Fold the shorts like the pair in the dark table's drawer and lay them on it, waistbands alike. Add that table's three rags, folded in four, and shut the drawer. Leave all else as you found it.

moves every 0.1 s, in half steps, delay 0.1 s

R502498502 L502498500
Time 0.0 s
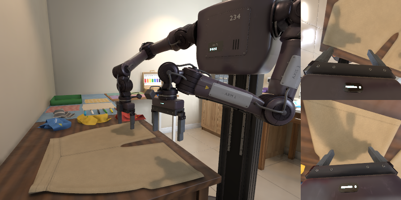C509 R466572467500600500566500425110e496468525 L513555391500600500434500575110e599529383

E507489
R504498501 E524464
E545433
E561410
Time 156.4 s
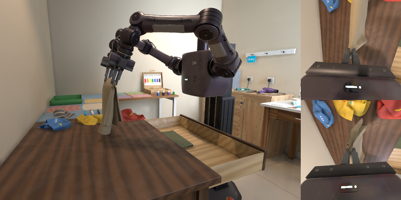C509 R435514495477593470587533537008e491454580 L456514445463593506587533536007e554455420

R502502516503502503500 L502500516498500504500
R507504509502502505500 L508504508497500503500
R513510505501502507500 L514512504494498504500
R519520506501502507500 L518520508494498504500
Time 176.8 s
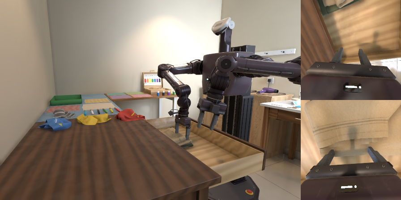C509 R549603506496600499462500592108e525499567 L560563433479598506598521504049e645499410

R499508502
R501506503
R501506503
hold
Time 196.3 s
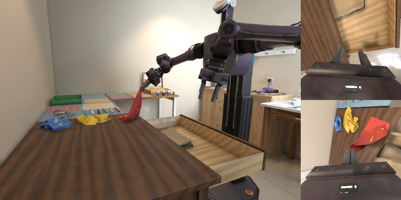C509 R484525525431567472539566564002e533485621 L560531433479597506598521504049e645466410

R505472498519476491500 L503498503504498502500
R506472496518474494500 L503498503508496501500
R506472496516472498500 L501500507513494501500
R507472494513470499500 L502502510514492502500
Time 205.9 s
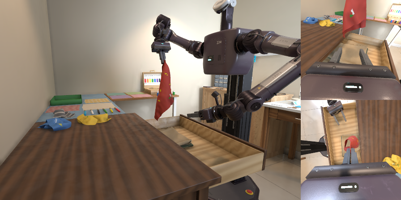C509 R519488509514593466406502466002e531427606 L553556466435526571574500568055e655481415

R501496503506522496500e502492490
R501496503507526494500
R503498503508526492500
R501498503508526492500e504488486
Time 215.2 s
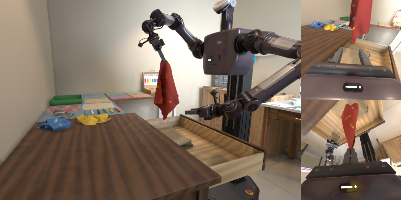C509 R520485507546589497506500600002e543411569 L550552472426519565566500575051e656483415

R503500503500474500500 L495492513500494504497e491504501
R503500503500474500500 L494492515500494504500
R503500503500474500500 L494492515503494503500
R503498503497476501500e520494478 L494490515503494503500
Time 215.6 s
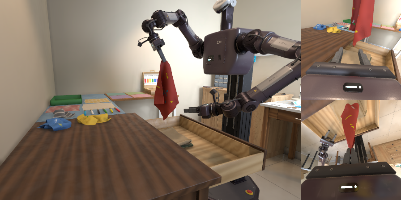C509 R520485507545589508483500599002e549408561 L548550475422516561562501579048e655484416

R503498503497484501500 L495490513503494503500
L498494510
hold
hold
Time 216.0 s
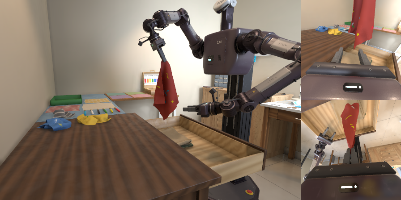C509 R520485507545589509479501598002e550407560 L547549476421514560560500580048e655485416

hold
hold
hold
R505500504
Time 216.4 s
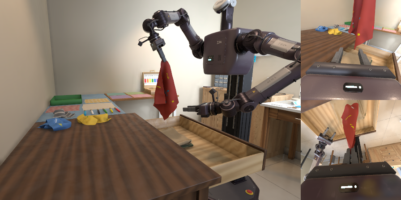C509 R520485507545589509479501598002e550407560 L547550476421514560560500580048e655485416

hold
hold
hold
hold
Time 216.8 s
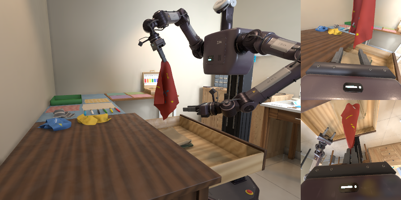C509 R521485507545589509479501598002e550407561 L547550476421514560560500580048e655485416

hold
hold
hold
hold
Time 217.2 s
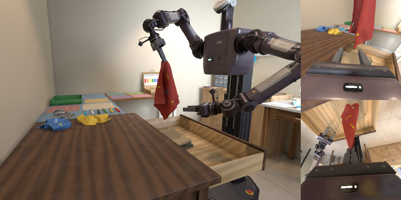C509 R521485507545589509479501598002e550407561 L547550476421514560560500580048e655485416

hold
hold
hold
hold
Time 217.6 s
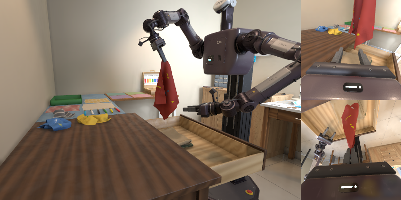C509 R521485507545589509479501598002e550407561 L547550476421514560560500580048e655485416

hold
hold
hold
hold
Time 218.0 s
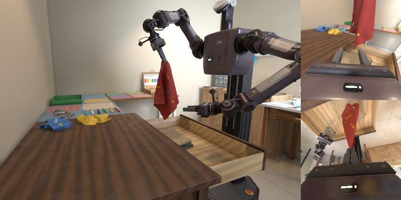C509 R521485507545589509479501598002e550407561 L547550476421514560560500580048e655485416

hold
hold
hold
hold
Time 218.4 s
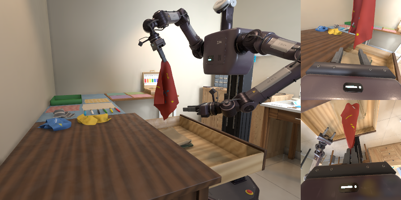C509 R521485507545589509479501598002e550407561 L547550476421514560560500580048e655485416

hold
hold
hold
hold
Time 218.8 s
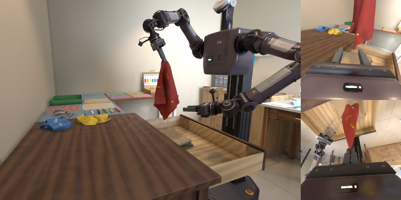C509 R521485507545589509479501598002e550407561 L547550476421514560560500580048e655485416

hold
hold
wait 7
L498498504500500500495
L490496509501498503500
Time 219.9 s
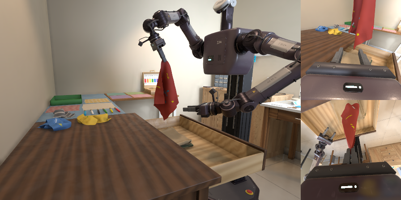C509 R521485507545589509479501598002e550407561 L547550476421514560560500580048e655485416

L478492517501496503493
L468490525502496505500
L461486531503494508500
L456486532506492507500
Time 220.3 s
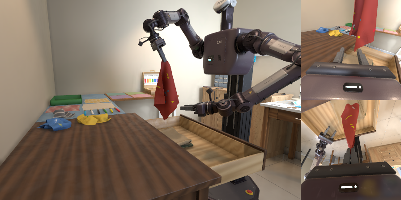C509 R521485507545589509479501598002e550407561 L541548480419510558558501581041e651491418

L456488533506494507497
L459490530505494509500
L462490528505492509500
L466494525504494506500
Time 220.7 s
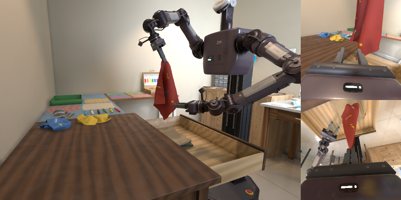C509 R521485507545589509479501598002e550407561 L531546486416503554554501584038e645500422

L469496522
L473496519
L474498520500498500500
L474498520
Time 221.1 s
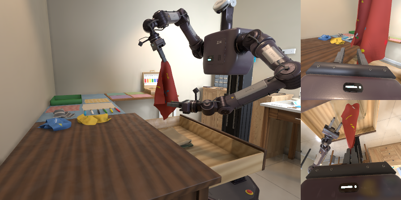C509 R521485507545589509479501598002e550407561 L524545491414500552552500586038e641504425

L475498518500500500500
L478498517e474508506
L480500516
L485500511
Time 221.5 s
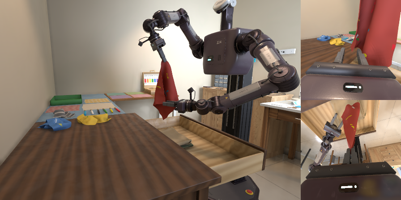C509 R521485507545589509479501598002e550408560 L519545494414500552552500586038e636506426

L490498509
L493498506
L496498505
L498498504
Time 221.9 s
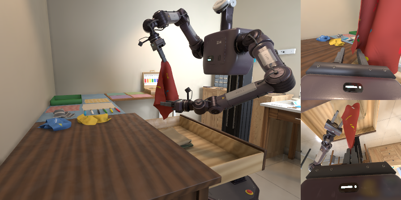C509 R521485507545589509479501598002e550407560 L516545495414500552552500586038e634507427

hold
hold
L501500503
hold
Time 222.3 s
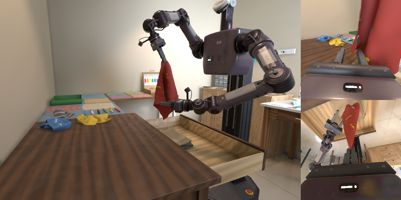C509 R521485507545589509479501598002e550407560 L516545496414500552552500586038e634507427

hold
L501498503
hold
hold
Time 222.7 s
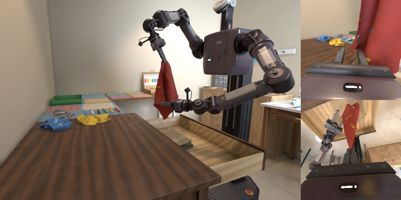C509 R521485507545589509479501598002e550407560 L516545496414500552552500586038e634507427

hold
L500498506500500500476
L499498508500500500462
hold
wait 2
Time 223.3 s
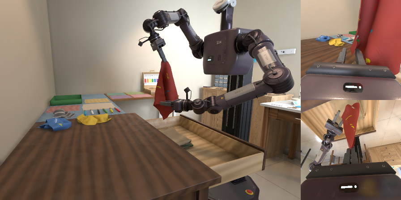C509 R521485507545589509479501598002e550407560 L516545496414500552552500586007e633508428

hold
hold
hold
hold
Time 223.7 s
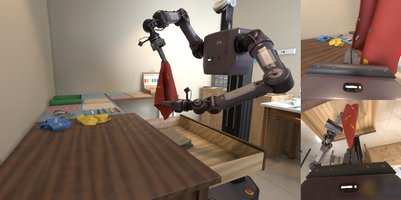C509 R521485507545589509479501598002e550407560 L516545496414500552552500586002e634508428

hold
hold
hold
hold
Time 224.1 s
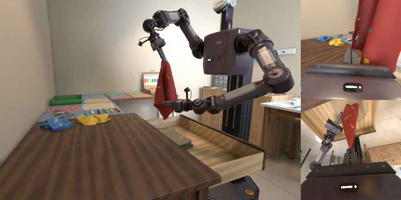C509 R521485507545589509479501598002e550407560 L516545496414500552552500586002e634508428

R502500505499494502500 L504494500496502498500
R503500508497490503500 L509490495495504496500
R504500510495484507500 L512484492492506492500
R505502513492480508500 L515480489491508490500
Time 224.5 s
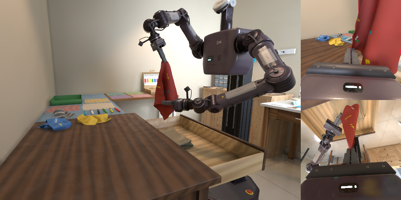C509 R521486508541590510471502596002e551406562 L517543495416505554554501584002e635504425

R506506516492476508500 L518478488489510489500
R505506515492476510500 L519476486489510489500
R505506515492476510500 L519476486489510489500
R505506515492474510500 L518478488488510486500
